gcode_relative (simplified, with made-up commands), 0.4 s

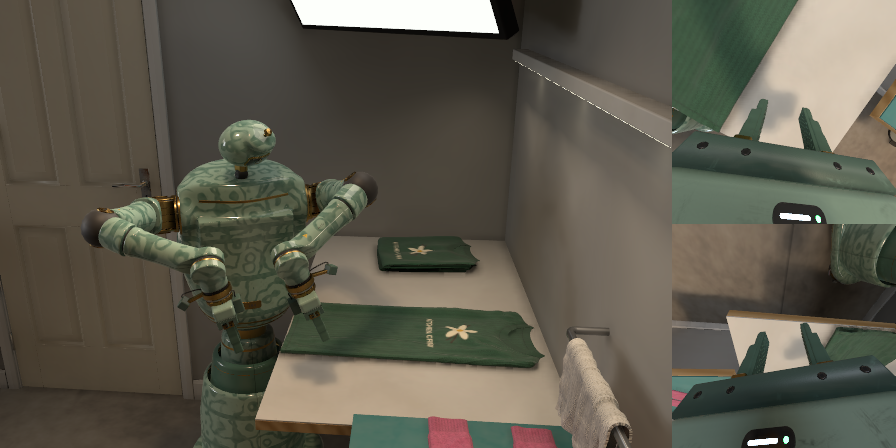R 531 -83 945, 0 26 -97, -100 1 0, 45. L 536 126 947, 2 36 -93, 100 -3 1, 45. Base. Camera 1885 -196 1708, -91 24 -33, 26 97 -1

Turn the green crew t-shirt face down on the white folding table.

M100 (base) 9.5 -13.5 4.2
